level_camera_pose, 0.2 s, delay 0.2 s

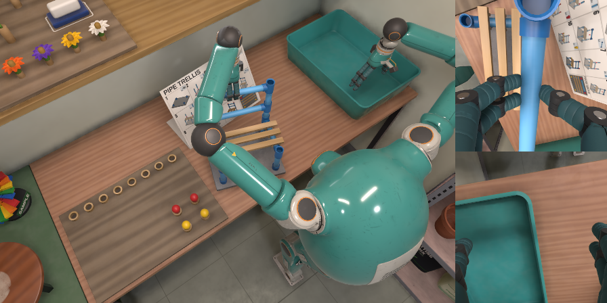R 526 995 866, 0 100 0, -88 0 -47, 126, tips 0 -75 146, 12 74 147, -12 74 147. L -15 898 728, -1 100 -1, -24 1 97, 15, tips 0 16 144, 12 -17 146, -12 -17 145. Base. Camera 2093, -2 88 48, 100 3 0
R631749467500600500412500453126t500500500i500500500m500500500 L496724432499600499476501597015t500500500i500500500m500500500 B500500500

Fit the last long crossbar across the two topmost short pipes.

R631749466500600500412500453126 L497725433499600500474500596000t500474486i500523490m500521491
